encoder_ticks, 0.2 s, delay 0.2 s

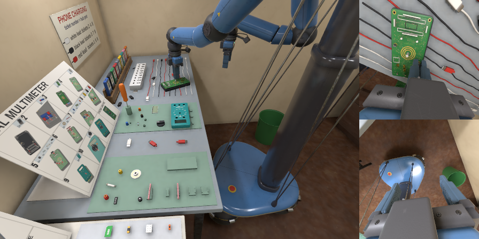R joints 10 -26 131 0 -105 -10, 266 -250 98, 0 0 -100, 0 -100 0, 94. L joints -36 37 43 0 -80 83, 528 -115 39, 0 0 -100, 73 -69 0, 6. Torso joints 756. Base. Camera 153 751 509, 30 -70 -65, -93 -36 -4
2167,1750,3540,2048,855,1929,94,1633,2473,2538,2049,1134,2991,6,756,0,0,2048

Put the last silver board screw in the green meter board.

2166,1749,3540,2048,855,1930,94,1634,2480,2512,2049,1153,2991,5,757,0,0,2048
